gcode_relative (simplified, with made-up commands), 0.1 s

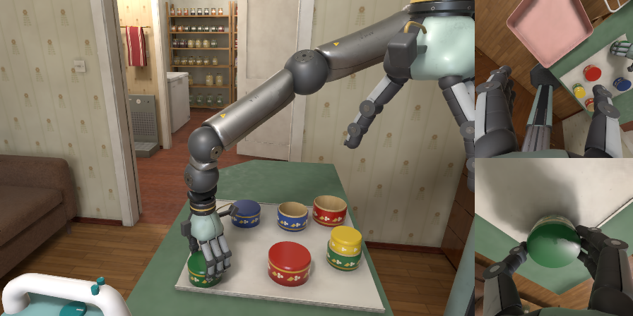R 598 -480 51, 0 0 -100, -1 100 0, 80, tips 0 -49 145, 23 42 146, 0 48 147, -23 43 146. L 554 -85 441, 0 0 -100, 0 -100 0, 126, tips 0 76 145, 23 -74 147, 0 -74 147, -23 -74 147. Base. Camera 932 54 564, -59 -73 -36, -78 63 0

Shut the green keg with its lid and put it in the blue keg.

T1 G91 G1 X-0.8 Y0.8 Z6.9 A0.0 B0.0 C0.0 S64.8
